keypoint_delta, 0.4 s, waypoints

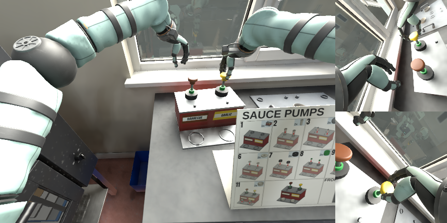R 218 255 480, 0 100 0, 0 0 100, 30, tips 12 16 104, 21 58 105, 7 60 105. L 39 212 506, 1 100 -1, -72 0 -69, 27, tips 12 -19 104, 20 -59 105, 6 -59 105. Base. Head 13 31. Camera 483, -3 68 73, 100 5 0

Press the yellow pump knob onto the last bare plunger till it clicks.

R500497500500499513500500487t503511498i499495499m499494499 L500500500497501497503501503t500500500i500500500m499499500 B500500500
